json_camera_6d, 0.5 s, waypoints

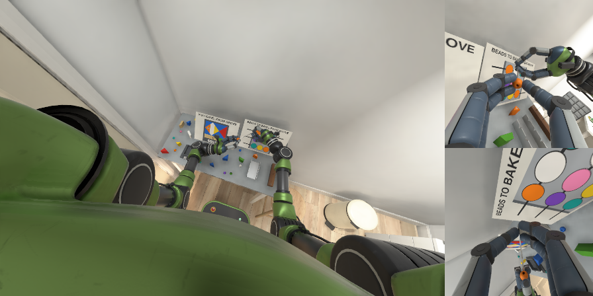R 195 -94 900, -38 -32 87, 26 87 43, 0, tips 0 -8 146, 12 8 147, -12 8 147. L 86 -47 875, 88 -40 25, 42 46 -78, 8, tips 0 13 145, 12 -12 146, -12 -12 146. Base. Camera 957, 0 -44 -90
{"right": {"position": [0.195, -0.094, 0.900], "rotation": [0.889, -0.386, 0.248, 0.257, 0.867, 0.427], "gripper": 0.000, "thumb": [0.000, -0.008, 0.146], "index": [0.012, 0.008, 0.147], "middle": [-0.012, 0.008, 0.147]}, "left": {"position": [0.086, -0.047, 0.875], "rotation": [-0.196, -0.794, -0.576, 0.423, 0.461, -0.780], "gripper": 0.008, "thumb": [0.000, 0.013, 0.145], "index": [0.012, -0.012, 0.146], "middle": [-0.012, -0.012, 0.146]}, "base": [0.000, 0.000, 0.000]}

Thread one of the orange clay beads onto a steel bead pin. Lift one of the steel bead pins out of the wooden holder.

{"right": {"position": [0.195, -0.093, 0.900], "rotation": [0.889, -0.386, 0.248, 0.257, 0.867, 0.427], "gripper": 0.000, "thumb": [0.000, -0.003, 0.143], "index": [0.012, 0.004, 0.146], "middle": [-0.012, 0.005, 0.145]}, "left": {"position": [0.098, -0.052, 0.878], "rotation": [-0.185, -0.795, -0.577, 0.418, 0.468, -0.779], "gripper": 0.000, "thumb": [0.000, 0.009, 0.144], "index": [0.012, -0.010, 0.145], "middle": [-0.012, -0.008, 0.145]}, "base": [0.000, 0.000, 0.000]}
